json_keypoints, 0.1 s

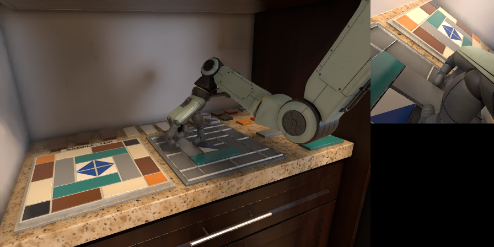R 579 143 13, -4 1 -100, 7 100 1, 26, tips 22 25 130, 22 86 131, 8 54 76, -13 52 67. Base. Camera -51 501 341, 82 -47 -32, -50 -86 -3
{"arm": {"points": [584.6, 141.8, 133.3, 577.6, 119.9, 13.3, 580.8, 166.0, 13.6], "thumb": [22.4, 25.0, 129.5], "index": [22.2, 86.2, 131.2], "middle": [7.9, 54.4, 76.0], "ring": [-13.4, 51.9, 67.5]}, "base": [0.0, 0.0, 0.000]}

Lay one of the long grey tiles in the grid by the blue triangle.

{"arm": {"points": [585.9, 140.9, 133.0, 578.6, 118.1, 12.8, 582.1, 167.5, 13.4], "thumb": [22.4, 22.0, 129.5], "index": [22.2, 89.2, 131.2], "middle": [7.9, 53.4, 79.0], "ring": [-13.4, 50.9, 69.5]}}
